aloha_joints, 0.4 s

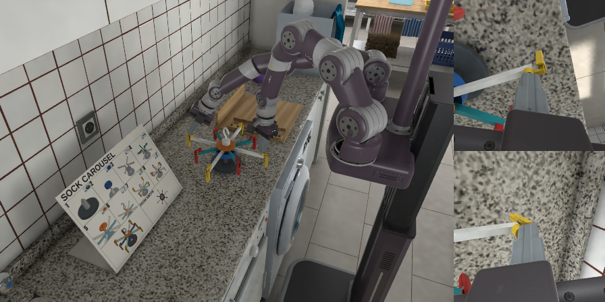R joints -16 74 14 37 0 25 -90, 700 -9 130, 47 13 -87, 84 23 49, 0. L joints -30 39 26 98 -1 17 -90, 384 0 131, 0 0 -100, -86 51 0, 0. Torso joints 919. Base. Camera 82 1124 971, 30 -75 -59, -93 -38 0
[-0.531, 0.678, 0.451, 1.705, -0.009, 0.303, -1.565, 0.00, -0.275, 1.300, 0.248, 0.640, 0.000, 0.437, -1.567, 0.00, 0.919, 0.000, 0.000, 0.000]

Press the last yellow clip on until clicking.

[-0.528, 0.731, 0.460, 1.667, -0.007, 0.279, -1.570, 0.00, -0.276, 1.380, 0.217, 0.586, 0.005, 0.441, -1.573, 0.00, 0.919, 0.000, 0.000, -0.001]
